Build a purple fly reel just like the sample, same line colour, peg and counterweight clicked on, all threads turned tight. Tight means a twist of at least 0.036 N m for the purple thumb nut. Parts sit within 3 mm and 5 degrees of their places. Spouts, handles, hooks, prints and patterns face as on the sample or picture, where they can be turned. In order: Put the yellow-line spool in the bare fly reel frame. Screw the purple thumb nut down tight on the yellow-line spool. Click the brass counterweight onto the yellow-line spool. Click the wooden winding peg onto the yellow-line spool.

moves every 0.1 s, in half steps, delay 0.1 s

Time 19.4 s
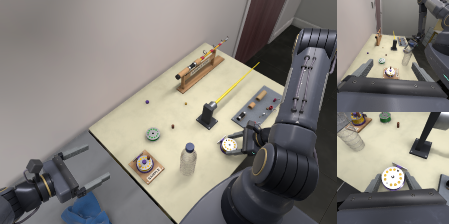C555 R560716356433572517525500597072e596599369 L447653314570535562567497426110e437571241

R499494497
R499480497
R501466498
R501456498499496497500
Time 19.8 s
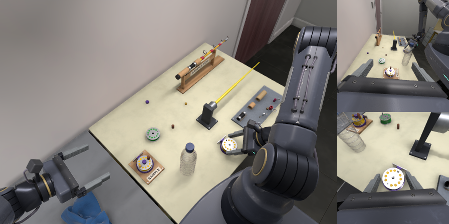C555 R560712356433572517525500597072e595595368 L447653314570535562567497426110e437571241

R496454498500490496500
R483454499499482493500
R471460502497474488460
R454466509499468484460
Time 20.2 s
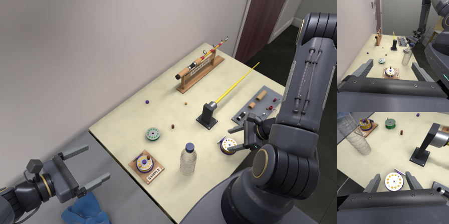C555 R556703356436576508512500599072e588581363 L447653314570535562567497426110e437571241

R442472515499466484460
R430476522501466485464
R423480528501466483500
R416484533503466484500
